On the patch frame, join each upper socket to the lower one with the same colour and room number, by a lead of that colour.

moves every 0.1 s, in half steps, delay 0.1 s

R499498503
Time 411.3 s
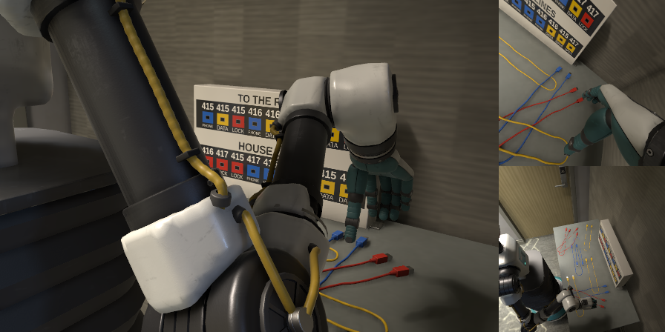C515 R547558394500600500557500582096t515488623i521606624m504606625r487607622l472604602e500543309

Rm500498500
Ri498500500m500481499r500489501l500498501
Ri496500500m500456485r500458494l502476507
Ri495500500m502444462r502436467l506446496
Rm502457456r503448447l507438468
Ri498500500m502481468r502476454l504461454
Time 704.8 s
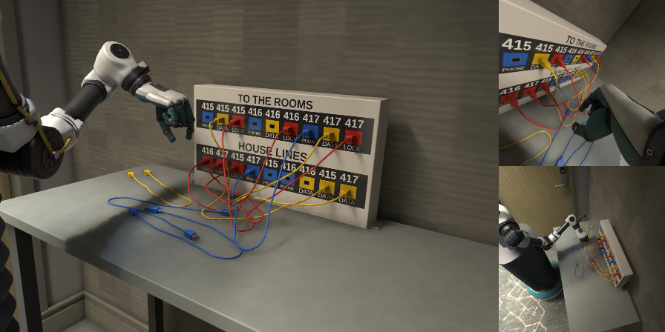C515 R461545489523597503596478481014t515526625i515567626m507544574r490540566l479539560e404541425

B485498519
B471497537
B461495551
B457494556
B460495552
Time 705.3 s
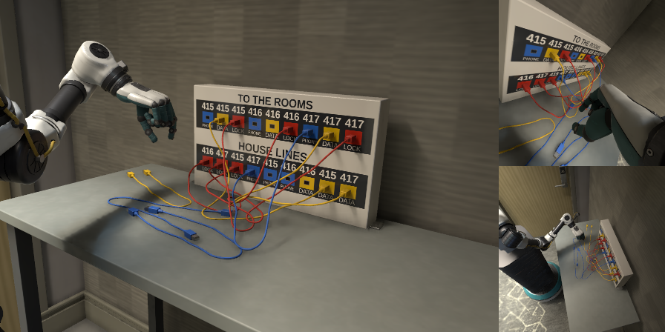C515 R448545487522597506597478492014t515526625i515567626m507544574r490540566l479539560e399542418

B470497538
B486498519
hold
hold
hold
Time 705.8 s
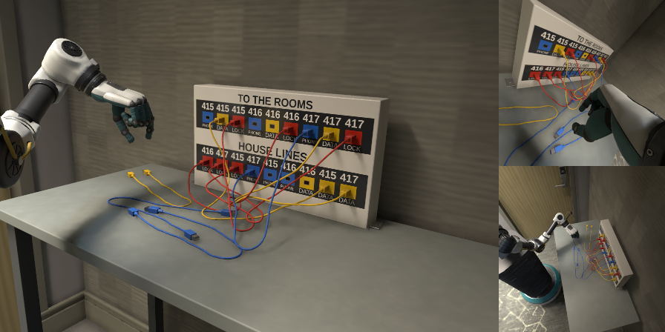C515 R438545484521597508598478501014t515526625i515567626m507544574r490540566l479539560e395541410

hold
hold
hold
hold
hold
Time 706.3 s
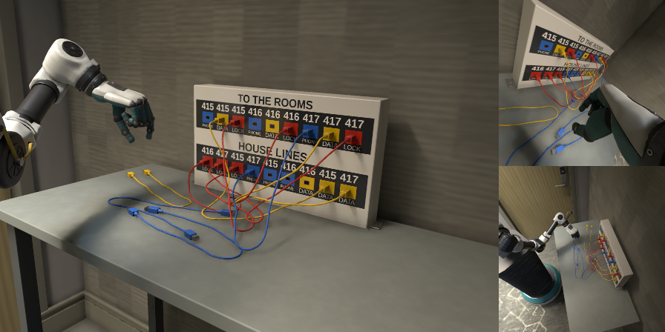C515 R438545484521597508598479501014t515526625i515567626m507544574r490540566l479539560e395541410

hold
hold
R501522504491492502500t500507500i500494500
R506548511483482504500
R508570516474474506500i501494500
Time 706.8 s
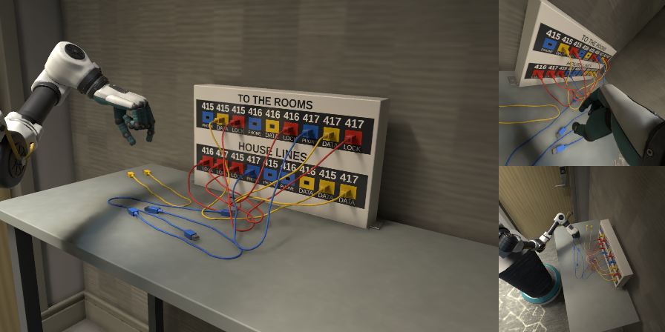C515 R438549485520598505598480505010t515529625i515565626m507544574r490540566l479539560e396541410

R510580522471470506500t500505500i501494500
R512590524469468507500t500505500i501495500
R512592521469468510500t500501499i500498499
R512582518474472509500t500507498i501493498m500500499r500500499l500500499
R513566513479476509500t499500500i500499500m499500500r499500500l500499500
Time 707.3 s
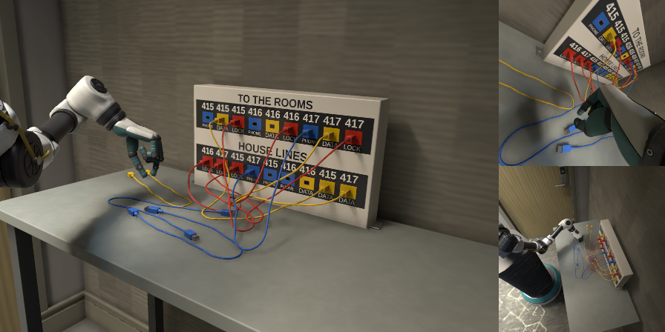C515 R442571490515597483593491535000t515536624i516557625m507544574r490540566l479539560e402542410

R511542507487484506500t500507498i501493498m500500499r500500499l500500499
R508522504494490505500t501512496i502488496m500500497r500500497l501500497
R504512502497494503500t502518493i503483493
R503508500498496501500t502512496i502489496m500500497r500500497
R500502500498498501500t500496502i499505502m500500503r500500502l500500502
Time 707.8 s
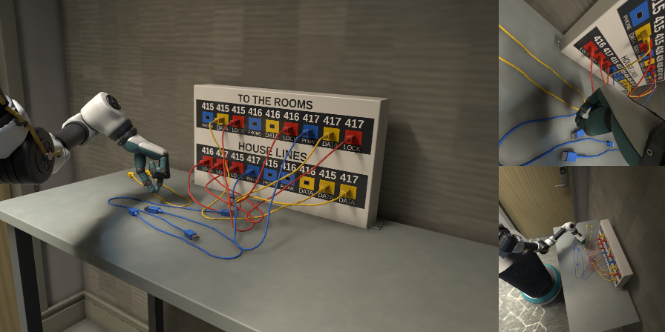C515 R444580492513596476589499546000t515541623i517551624m506544571r490540563l479539557e406541412

R499498498t500495502i499506502r500500502l500500502
Rt500495501
Rr500500502l500500502
Rt500499500
hold
Rt500501500i500499499
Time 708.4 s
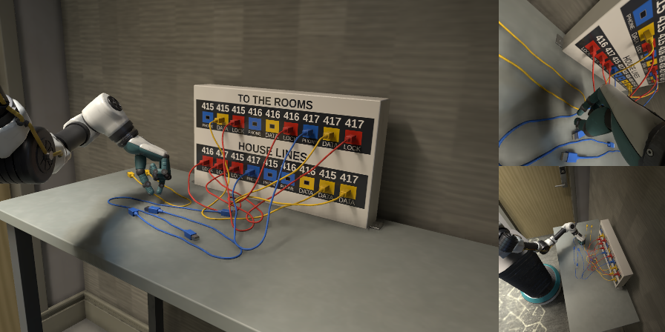C515 R444581492513596475589500546000t515536624i516557626m506544574r490540566l479539560e406541412

R503504497i500499500
R512518498
R514526499
R507524499
R499518498
R496510498
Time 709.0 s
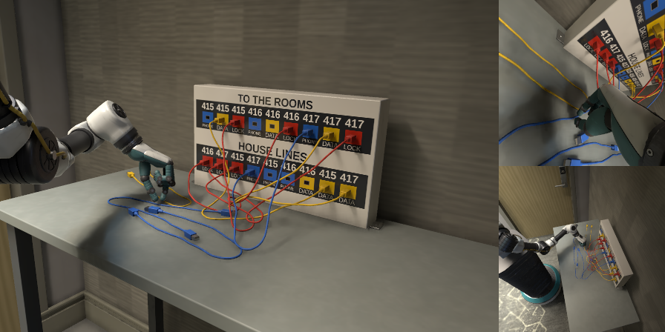C515 R447586492513596475589500546000t515537624i516556626m506544574r490540566l479539560e408541412

hold
R499498498
hold
Ri500500499
Ri500501499
Rt500504500i500495500
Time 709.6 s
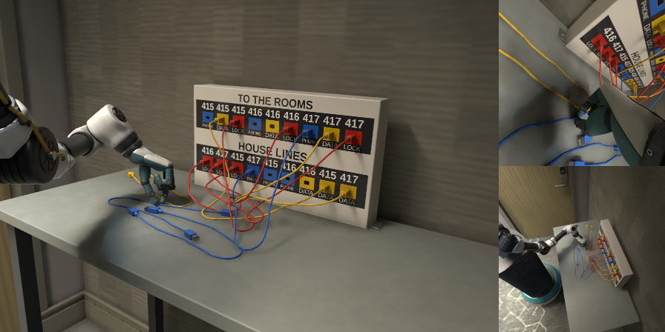C515 R447587492513596475589500546000t515537624i516556625m506544574r490540566l479539560e408541412

Ri500497500
Rt500504500i500496500
Rt500504500i501493498
Rt500505500
Rt500506500
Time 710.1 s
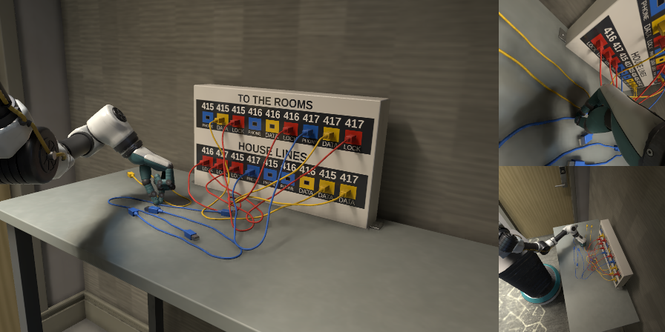C515 R446587492513596475589500546000t515540625i517550625m506544574r490540566l479539560e408541412

hold
Rt501505498
Rt501510496i502490496m500500498r500500498l500500498
Rt502515495i503485495m500500497r500500497l501500497
Rt502516495i503486494m500500497
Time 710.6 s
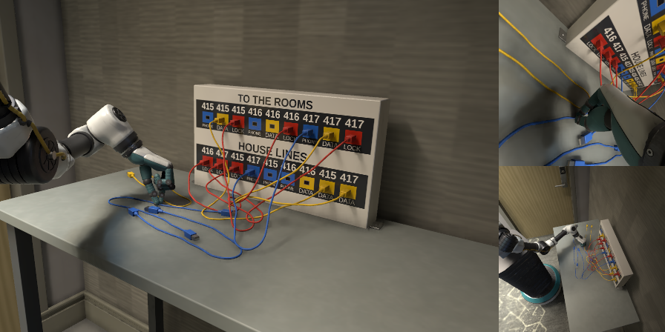C515 R446587492513596475589500546000t514541625i517550625m506544573r490540565l479539559e408541412

Rt501515496i501487495m500500497r500500497l501501497
Rt502515495i499487494m500500497r500500497
Rm500500497l500500498
R499500498t504513496i502487495m500500497r500500497l500500498
Rt504509497i502491497m500500497l500500498
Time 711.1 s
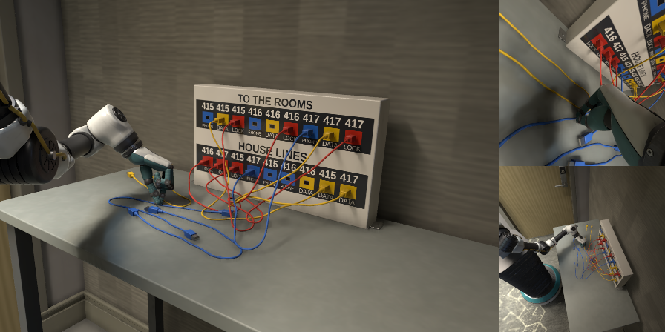C515 R447587492513596475589500546000t512543625i517550625m507544568r490540561l479540555e408541412

Rt504510497i501490497m500500497r500501497l500501498
Rt504512497i501489496m500500497l500501498
Rt504513496i501488495
Rt505514496i503487495m500501498r499501498l500501498
Rt505516495i503486494m500501498
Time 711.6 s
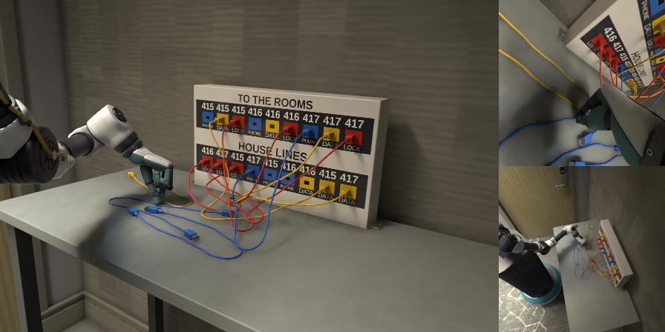C515 R447588492513596475589500546000t511542625i517550625m507544564r491541558l479541552e408541412

R497500497r499501499
R485504504r500502499
R467502514t504511496i496492496
R452500523i496494497
R447500527
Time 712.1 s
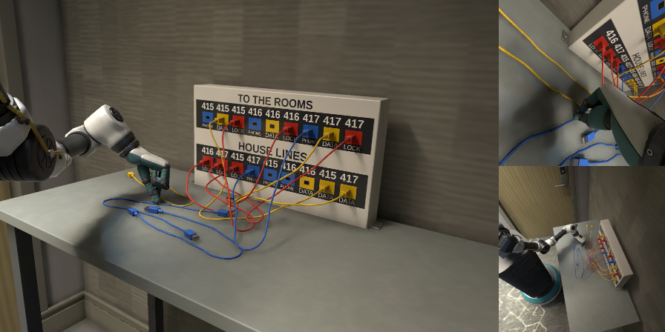C515 R443588494513596475589500546000t511549623i521543623m506545563r490543556l478542551e406540413

R446500529t506508497i499493497
R447500527
R446500526
R446500526
R446498523503500500500
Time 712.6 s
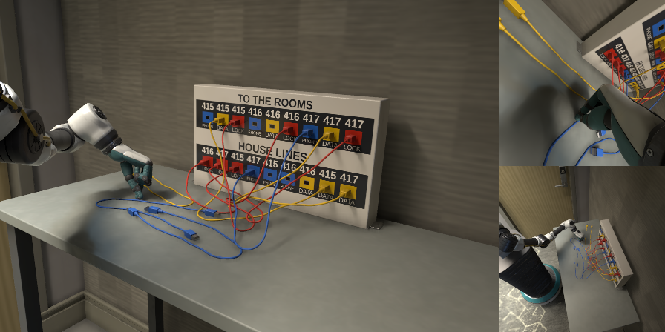C515 R430588501513596475589500546000t508549623i518544623m506545562r490543556l478542551e398534420

R447498520504500502500
R446498516505500503500t507495502i498507502m500499502r500499502l500500501
R447498514508500504500m500498506r500498505l501498504
R446498513508500504500i499507502m500498508r500498507l501498506
R446498513508500504500t508504499i500499500m500499504r500499503l501499503
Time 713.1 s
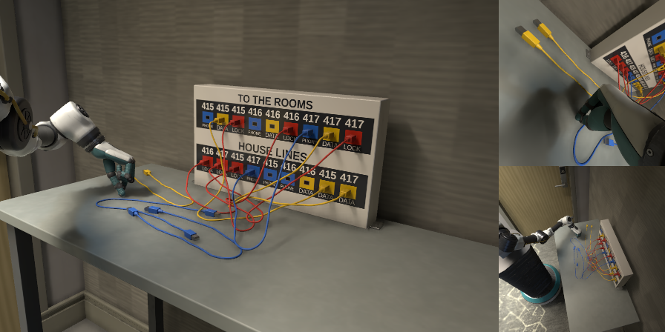C515 R418588506511597480589500546000t507547623i518544623m506544565r490541559l479540553e392529425

R446498513507500505500t507501500i500502501
R447498514505500503500t507500500
R458498511505500503500t506495502i500507503m500500501r500500501
R477498506m500500503r500500502l500499502
Rm500500504r500499503l500499503
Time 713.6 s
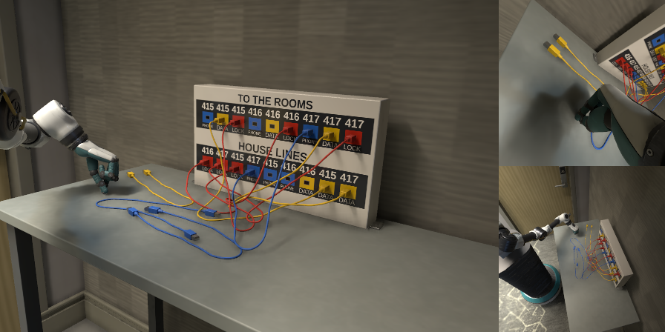C515 R406588510508598484589500546000t508546622i518544623m506544568r490541561l479540555e386525427

Rt506500500i501503501
Rt505500500m500501500r500500499l500501500
R500494497m500500498l500501499
R503472497497500500500t504494501i500508503m500500499r500501499
R512448496494500499500t504484502i500517504m500499502r500500502l500500501
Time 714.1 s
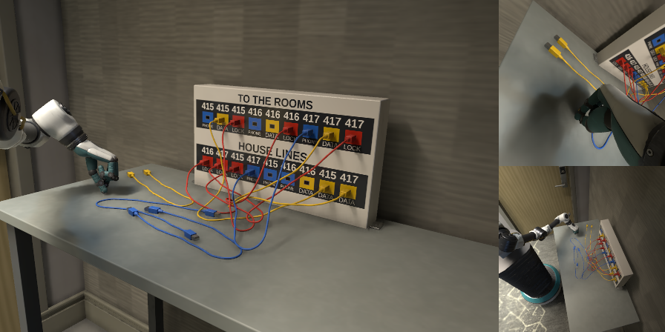C515 R405588510508598484589500546000t509547622i519545623m506544570r490541562l478540557e386525427

R539438491489496499500t504478502i499524503m500500504l500500502
R569446480482492497500t503480502i499521502
R590460465478486492500t501489500i498511500r500500502
R595474452479480486500t501496500l501499501
R596486440482478484500i498500499
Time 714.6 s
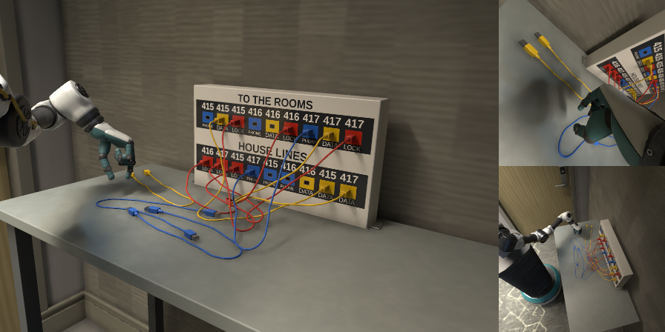C515 R420576505513595472585504552016t512525624i518569627m506544574r490541565l478540559e391528426

R593488440485476481500t501500500
R593492440486474480500
R593494440488474482500t501501500
R595498443486476483500i499500500
R599502448486474483500t502501501
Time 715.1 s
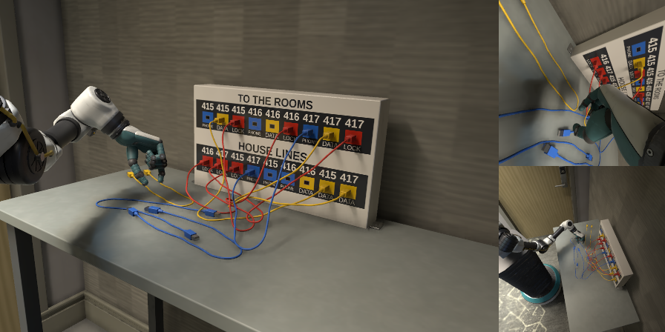C515 R446574490533588466572499569016t514525624i516568626m506544574r490540566l479539560e403541412

R598510456489474483500
R598516462490476485500
R587518468490478488500
R572518475490482490500
R549514484495488494500
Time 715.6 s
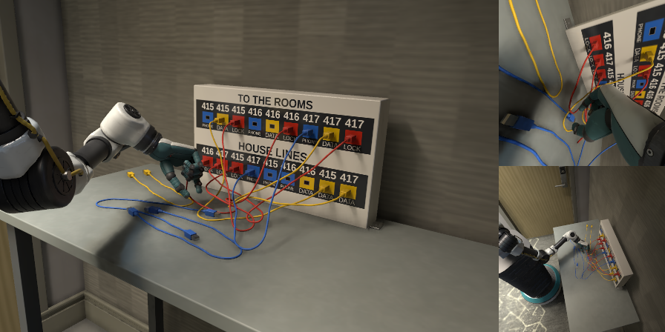C515 R471578480551579466556499583015t515526624i516568626m506544574r490540566l479539560e419547399

R528508490497492497500
R513504494499494498500i499500500
R511502494
hold
hold
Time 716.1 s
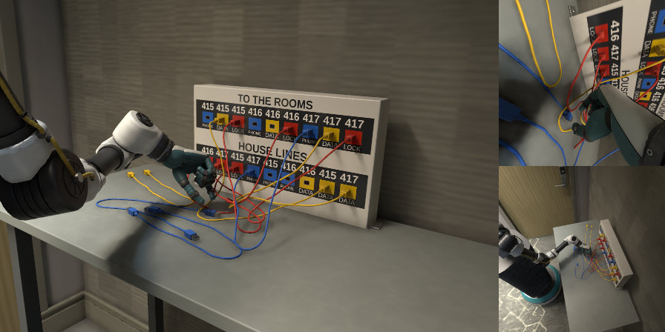C515 R478580478555577467551500586015t515526625i515568626m506544574r490540566l479539560e426547394

R499498498
R499498498499500498500
hold
hold
hold
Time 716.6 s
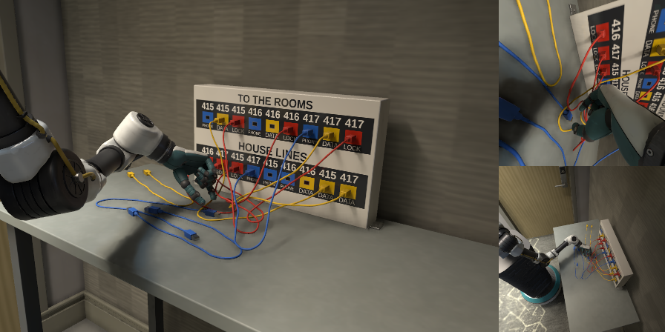C515 R478580478555576467551500586015t515526625i515568626m506544574r490540566l479539560e426547394

hold
R487480484502500499500
R475462469502502496500
R462452451501504494500
R462456446
R484480474499500498500
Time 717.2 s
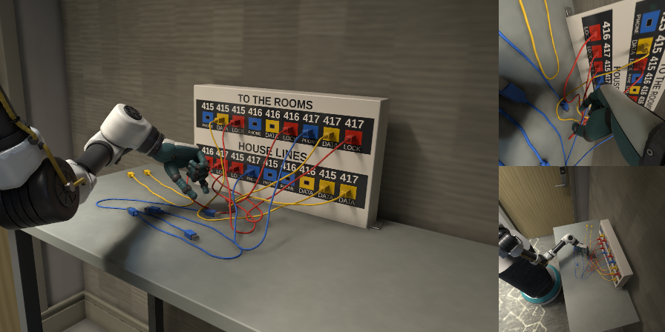C515 R473574471557575467552498585015t515526625i515568626m506544574r490540566l479539560e424549390

R513508513500498500500
R530528537500496503500
R531534542498494504500
R524528532500496503500
R514520520501498502500
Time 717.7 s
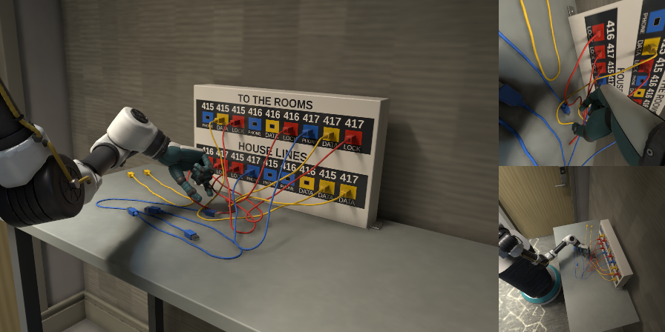C515 R477578475556576468550500587015t515526625i515568626m506544574r490540566l479539560e426548391

R503508507501498502500
hold
hold
R500516500
R501532502500498500500
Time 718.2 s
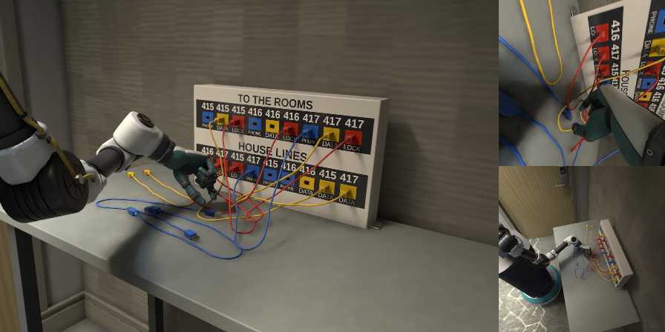C515 R478580477556577469549500587015t515526625i515568626m506544574r490540566l479539560e427547393

R501536502
R500528500
R499514498
hold
hold
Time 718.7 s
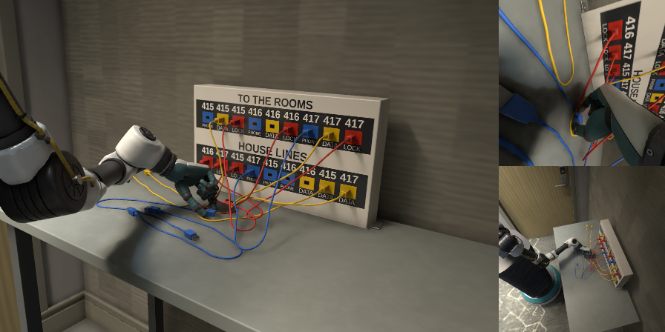C515 R479588478556577469548500588015t515526625i515568626m506544574r490540566l479539560e426547393

hold
R498484501t500504500i500495500
R503470503t500505499i501495499
R515472493t500504500i500496500
R528486480t500504499i500496499
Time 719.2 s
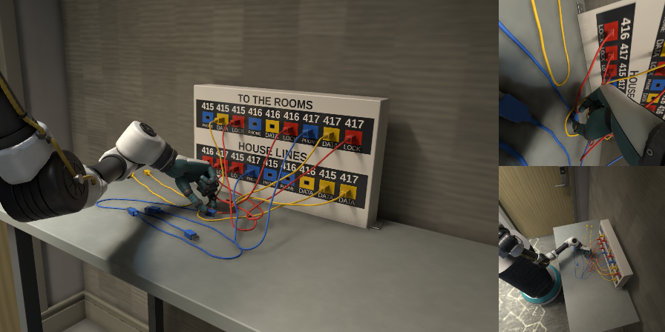C515 R479584478556577469548500588009t515529624i516564625m506544574r490540566l479539560e426547393

R528502474t500498500i500501500
R520510481t499500500i499500500
R510516490i500501501
R502516496
R497510500
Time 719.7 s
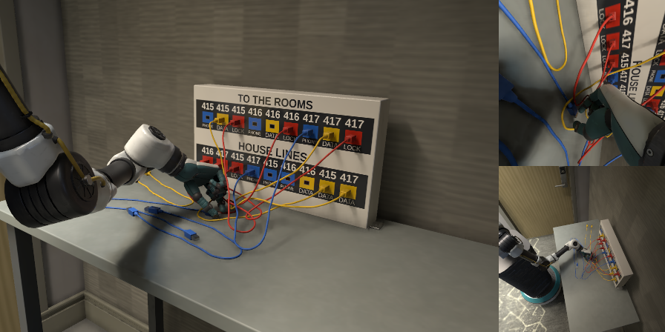C515 R485587474556577469548500588009t515530624i515564626m506544574r490540566l479539560e431547389

hold
hold
Ri500500499
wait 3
R498496501
hold
R498496501
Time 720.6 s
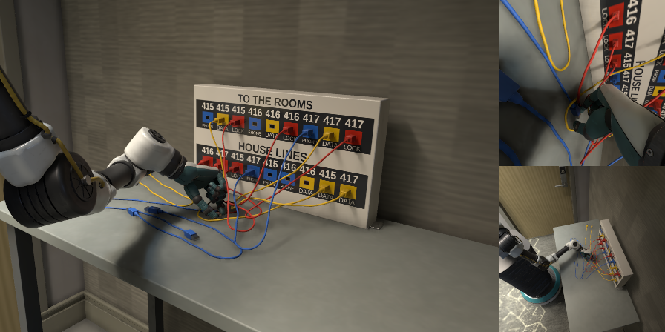C515 R485588474556577469548500588008t515530624i516563625m506544574r490540566l479539560e431547389

hold
hold
R495498504t500496500i499505500
R493498508
R487496513
R482496512t501498500i500503501
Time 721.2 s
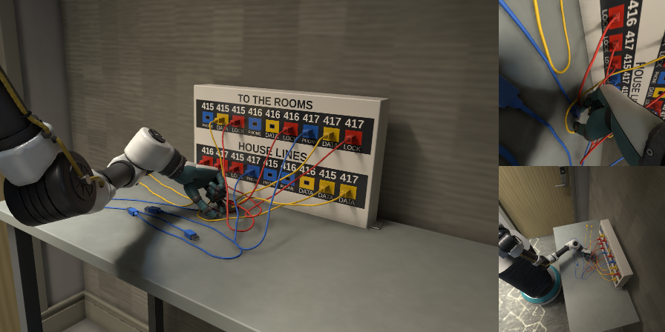C515 R484588475556577469548500588012t514528624i515566625m506544574r490540566l479539560e430547391

R476496515
R473496514i500502501
R479496506i500501500
R490496498
hold
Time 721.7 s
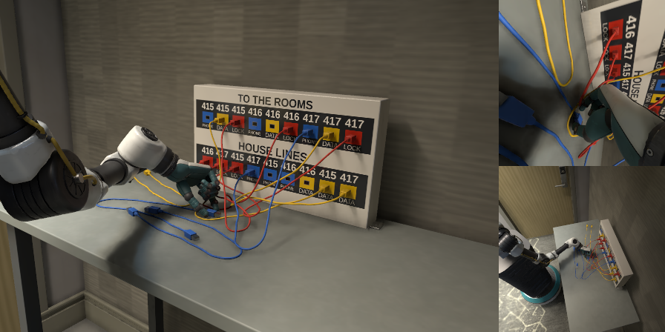C515 R479588478556577469548500588015t515526624i515569626m506544574r490540566l479539560e426547394

hold
Ri500499500
hold
hold
Rt500504500i500494500
hold
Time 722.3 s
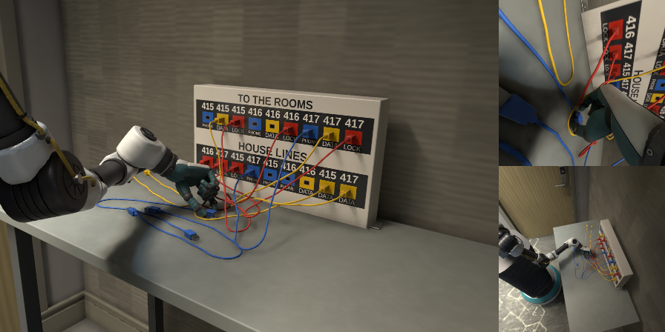C515 R479588478556577469548500588015t515526624i515568626m506544574r490540566l479539560e426547393

Rt500504500i500494500
Rt500504500i501494500
Ri501494500
Rt500503500i501494500
Rt500504500i501493499
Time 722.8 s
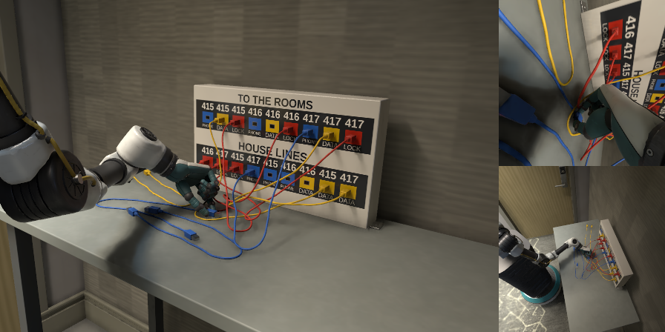C515 R479588478556577469548500588005t515531624i516560626m506544574r490540566l479539560e426547393

Rt500507498i501491497m500500499
Rt501515496i503483494m500500497r500500497l500500497
Rt501513496i502486495
R497482497t501510497i502489496m500500497l501500497
R496454495501496502500t501512496i502487495m500500497r500500497l501501497
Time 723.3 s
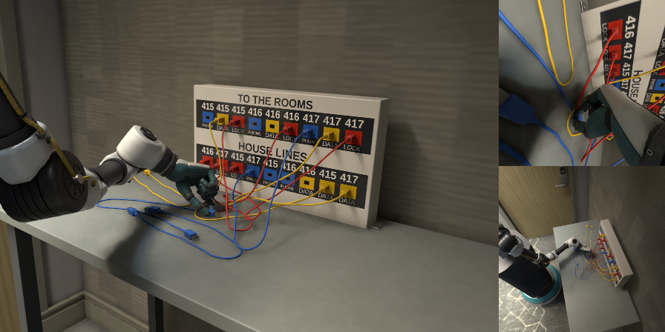C515 R479588478556577469548500588003t515532624i516557626m506544571r490540563l479539557e426547393

R497434490500484503500t501510497i502489496m500500497
R495436478498466507500m500500497r500500497l500500498
R492444471496452508500m500500497r500500497l500500498
R492452468495444509500t501512497i501488496m500500497l500500498
R492458471493442508500t501514496i502486495m500500497r500501497l500501498
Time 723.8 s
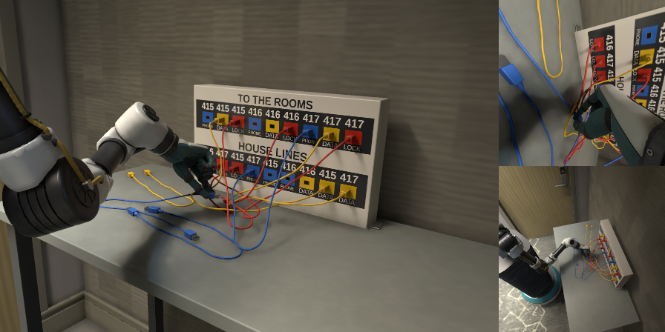C515 R478574474559579483524503597003t515532624i517557626m506544567r491540559l479540554e434548383

R491464474492440506500t501516495i502484494m500500497
R495470481488442504500t501517495i503482493r499501498l500501499
R501474489488442504500t502519494i503480492m500501498r499501499l500501499
R510480500488442504500t502521493i504479491
R519486508488442504500r500502499l500501499
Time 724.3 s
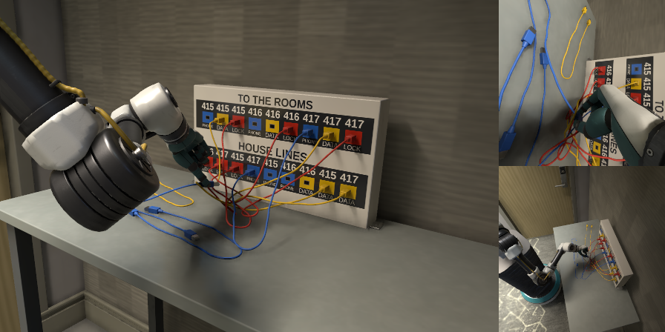C515 R478567470558581507473512595003t515532624i516557626m506545563r490542557l478541551e459535367

R527490514491446505500
R536494519494450505500
R542496520499456506500
R545496520503462507500
R545496517508468507500
